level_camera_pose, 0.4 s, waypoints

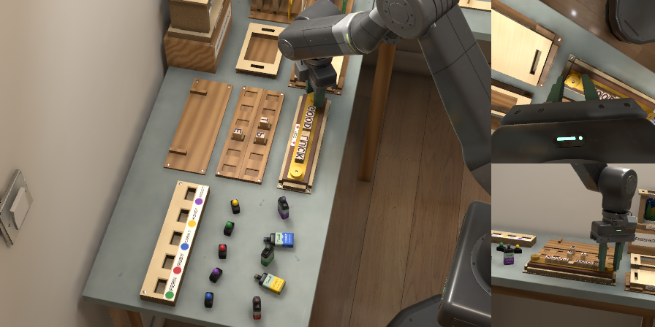R 128 1394 1166, 1 100 0, 33 0 -94, 34. Camera 1432, -1 82 58, 100 2 0
R532848541501600500533500406034

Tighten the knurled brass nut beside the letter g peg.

R532845542500600500534500406039
